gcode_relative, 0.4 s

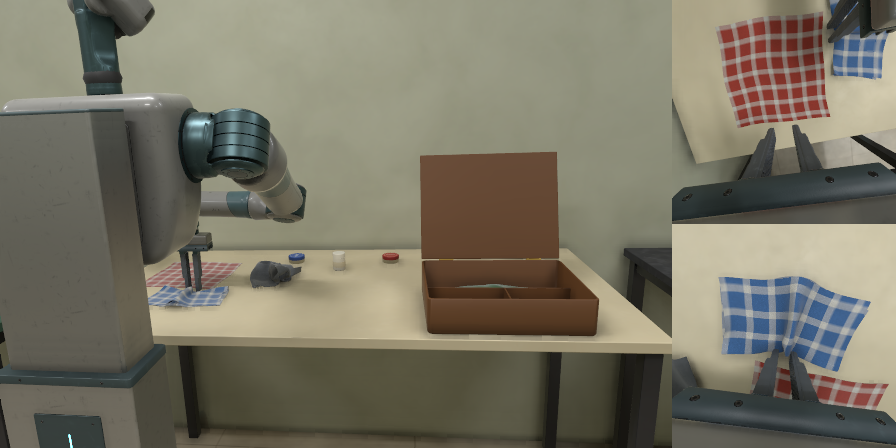R 555 103 14, 0 0 -100, -1 100 0, 20. L 708 294 123, 0 -2 -100, -100 2 0, 32. Base. Camera -842 -544 535, 96 14 -23, 13 -99 -4

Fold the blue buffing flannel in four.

T1 G91 G1 X0.0 Y0.2 Z0.0 A0.0 B0.0 C0.4 S17.1
